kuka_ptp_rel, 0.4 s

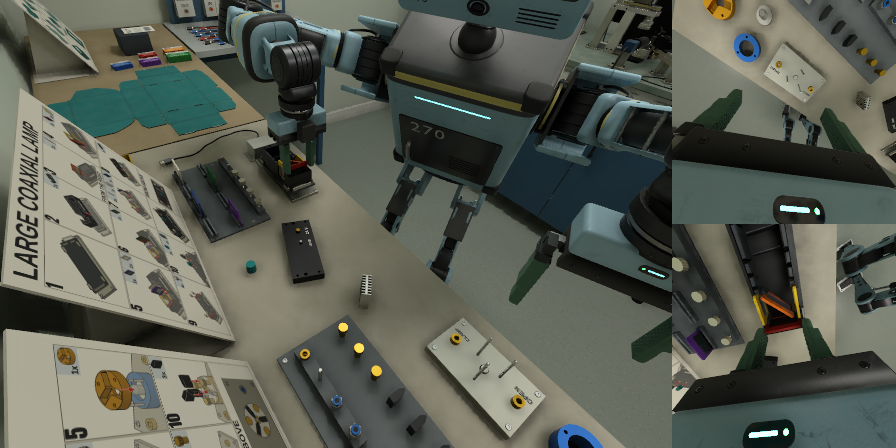R joints 146 55 -102 124 -75 89 0, 423 -238 930, 0 0 -100, -92 39 0, 49. L joints 144 32 -92 64 102 -107 33, 617 273 1049, 0 0 -100, 0 -100 0, 110. Torso joints 323. Base. Camera 912 133 1349, -63 -34 -70, -52 85 6

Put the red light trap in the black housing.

R: PTP_REL {A1 0.44, A2 -0.23, A3 -2.06, A4 0.25, A5 -0.66, A6 -1.61, A7 0.00}
R: GRIP(38.9)
L: PTP_REL {A1 -0.10, A2 -0.06, A3 -0.03, A4 -0.10, A5 -0.03, A6 0.05, A7 -0.05}
